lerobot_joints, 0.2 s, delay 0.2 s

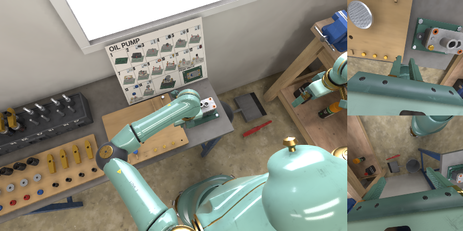R joints 59 93 -39 135 141 -120 84, 310 -381 235, 0 0 -100, 0 100 0, 110. L joints 85 24 -87 106 114 -111 -67, 429 63 113, 0 0 -100, -8 -100 0, 21. Torso joints 326. Base. Camera 189 211 953, 33 -13 -94, -38 -93 0
{"right_j1.pos": 58.7, "right_j2.pos": 93.2, "right_j3.pos": -39.1, "right_j4.pos": 134.6, "right_j5.pos": 141.1, "right_j6.pos": -120.1, "right_j7.pos": 83.9, "right_grip.pos": 100, "left_j1.pos": 84.5, "left_j2.pos": 24.3, "left_j3.pos": -86.6, "left_j4.pos": 105.8, "left_j5.pos": 114.5, "left_j6.pos": -111.3, "left_j7.pos": -67.4, "left_grip.pos": 19, "t1.pos": 326.1, "forward.pos": 0.0, "left.pos": 0.0, "turn_left.pos": 0.0}

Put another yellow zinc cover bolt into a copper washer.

{"right_j1.pos": 58.6, "right_j2.pos": 93.2, "right_j3.pos": -39.2, "right_j4.pos": 134.6, "right_j5.pos": 140.9, "right_j6.pos": -120.0, "right_j7.pos": 83.9, "right_grip.pos": 100, "left_j1.pos": 86.1, "left_j2.pos": 32.2, "left_j3.pos": -91.7, "left_j4.pos": 113.5, "left_j5.pos": 111.7, "left_j6.pos": -104.9, "left_j7.pos": -28.5, "left_grip.pos": 19, "t1.pos": 326.6, "forward.pos": 0.1, "left.pos": 0.1, "turn_left.pos": 0.0}
